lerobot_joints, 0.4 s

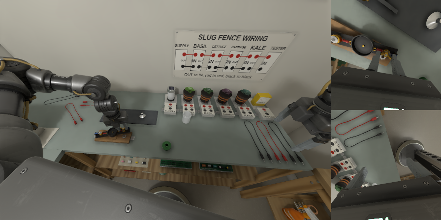R joints 137 49 -127 124 -75 25 -116, 428 -354 270, 0 0 -100, -100 -7 0, 110. L joints 98 56 -116 127 -69 -9 5, 401 345 67, 3 -4 -100, 44 -90 5, 31. Torso joints 776. Base. Camera 126 19 619, 64 16 -75, 24 -97 0
{"right_j1.pos": 136.9, "right_j2.pos": 49.3, "right_j3.pos": -127.0, "right_j4.pos": 123.7, "right_j5.pos": -74.6, "right_j6.pos": 24.5, "right_j7.pos": -115.9, "right_grip.pos": 100, "left_j1.pos": 97.7, "left_j2.pos": 56.1, "left_j3.pos": -116.0, "left_j4.pos": 127.2, "left_j5.pos": -69.0, "left_j6.pos": -9.2, "left_j7.pos": 4.7, "left_grip.pos": 28, "t1.pos": 775.6, "forward.pos": 0.0, "left.pos": 0.0, "turn_left.pos": 0.0}

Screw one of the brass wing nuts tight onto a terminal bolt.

{"right_j1.pos": 137.0, "right_j2.pos": 49.3, "right_j3.pos": -127.0, "right_j4.pos": 123.8, "right_j5.pos": -74.6, "right_j6.pos": 24.5, "right_j7.pos": -115.8, "right_grip.pos": 100, "left_j1.pos": 97.2, "left_j2.pos": 56.5, "left_j3.pos": -116.0, "left_j4.pos": 131.6, "left_j5.pos": -69.6, "left_j6.pos": -10.6, "left_j7.pos": -2.1, "left_grip.pos": 20, "t1.pos": 775.6, "forward.pos": 0.0, "left.pos": 0.0, "turn_left.pos": 0.0}
